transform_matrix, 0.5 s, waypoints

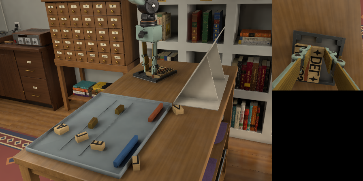R 827 -586 50, 0 0 -100, 32 95 0, 41. Camera -442 -1117 533, 82 40 -41, 42 -91 -6
matrix: -0.947 0.321 -0.004 0.827 0.321 0.947 0.001 -0.586 0.004 -0.001 -1.000 0.050; gripper: 0.041

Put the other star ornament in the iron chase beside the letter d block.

matrix: -0.947 0.321 -0.001 0.827 0.321 0.947 0.000 -0.587 0.001 0.000 -1.000 0.048; gripper: 0.056
